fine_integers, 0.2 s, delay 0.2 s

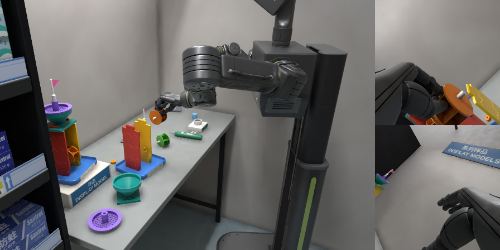R 351 -373 357, 69 33 -65, 59 27 76, 81, tips 13 -10 103, 18 89 104, 3 90 105, -11 90 102, -24 88 86. L 478 51 259, 58 -11 -81, -74 35 -58, 0, tips 13 -33 104, 21 -43 105, 5 -44 106, -9 -35 48, -18 -34 44. Base. Camera 325 1114 675, 4 -91 -40, -100 -5 1
35100,-37289,35742,13462,21094,9829,8060,1254,-1037,10329,1775,8902,10426,331,8965,10527,-1054,8994,10217,-2367,8786,8575,47833,5081,25863,-14583,21800,-5974,0,1265,-3285,10436,2051,-4298,10547,535,-4380,10551,-881,-3521,4819,-1817,-3409,4402,0,0,0

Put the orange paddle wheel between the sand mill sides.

35163,-37240,35714,13472,21098,9814,8060,1252,-1034,10329,1776,8898,10428,329,8961,10528,-1056,8989,10218,-2368,8783,8577,50511,6484,15060,-13435,20054,-8407,0,1357,-4094,10175,1917,-3862,10378,451,-3948,10364,-896,-3538,4794,-1787,-3408,4399,-1,-8,6
